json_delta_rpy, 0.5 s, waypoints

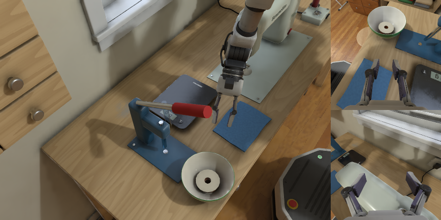R 636 -116 308, 67 47 -57, 59 -81 4, 96. L 481 338 89, -24 65 -72, 94 35 0, 34. Camera 233 822 818, 45 -44 -78, -76 -64 -8

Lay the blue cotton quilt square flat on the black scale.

{"right": {"position": {"x": 0.1, "y": 1.0, "z": 0.0}, "rotation": {"roll": 0.0, "pitch": 0.0, "yaw": 0.1}}, "left": {"position": {"x": 17.8, "y": -28.6, "z": -12.7}, "rotation": {"roll": 1.7, "pitch": 0.8, "yaw": 15.3}}}
